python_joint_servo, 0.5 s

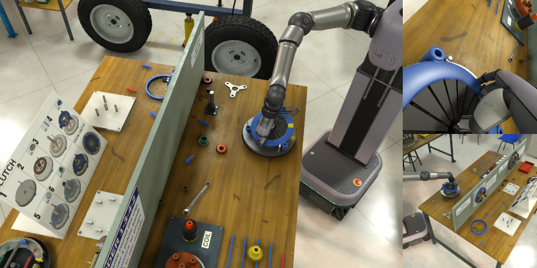R joints 100 31 47 67 106 41 -156, 607 -176 65, -28 -4 -96, 95 14 -28, 27, tips 15 18 98, 13 74 101, 5 41 59, -8 36 47. Torso joints 798. Base. Camera 1463 282 1244, -46 -43 -78, -69 73 0
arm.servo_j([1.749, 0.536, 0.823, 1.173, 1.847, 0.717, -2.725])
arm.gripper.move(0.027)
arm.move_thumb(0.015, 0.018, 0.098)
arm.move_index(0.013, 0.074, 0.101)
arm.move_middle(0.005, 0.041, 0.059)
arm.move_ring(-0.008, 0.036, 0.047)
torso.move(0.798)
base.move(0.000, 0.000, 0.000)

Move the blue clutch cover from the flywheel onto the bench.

arm.servo_j([1.781, 0.546, 0.838, 1.178, 1.873, 0.772, -2.739])
arm.gripper.move(0.012)
arm.move_thumb(0.016, 0.038, 0.087)
arm.move_index(0.017, 0.039, 0.091)
arm.move_middle(0.005, 0.040, 0.057)
arm.move_ring(-0.008, 0.036, 0.046)
